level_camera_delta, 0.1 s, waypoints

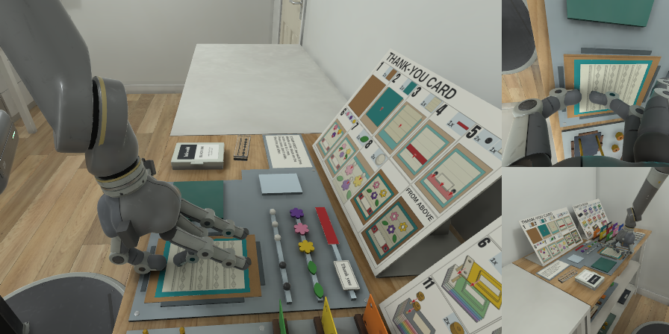R -123 426 324, 21 98 1, 98 -21 7, 11, tips 0 -18 158, 30 122 159, 0 16 160, -30 122 160. Base. Camera 436, 1 57 82, 100 -2 0

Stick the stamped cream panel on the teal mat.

R505491500500500500501t500500500i500502498m500500500r500504496 B501500500
